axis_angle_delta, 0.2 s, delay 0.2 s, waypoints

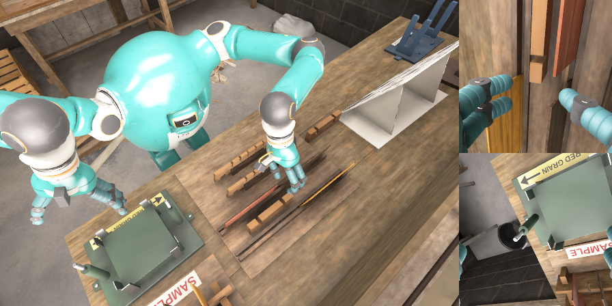R 349 -400 289, -11 -25 -96, 46 84 -28, 126, tips 0 -75 146, 12 74 147, -12 74 147. L 561 0 133, 25 -4 -97, -96 15 -25, 43, tips 0 31 145, 12 -29 146, -12 -30 147. Base. Camera 714 -305 742, -44 36 -82, 71 70 -7

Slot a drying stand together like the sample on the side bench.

right position: 0.0 0.1 0.0; rotation: 0.53 0.10 0.84 0.9
left position: 1.4 0.0 -6.0; rotation: 0.15 0.99 -0.06 0.8; gripper: 2.9; thumb: 0.0 -0.6 0.0; index: 0.0 0.8 0.0; middle: 0.0 0.8 0.0
base: 0.0 -0.1 0.0
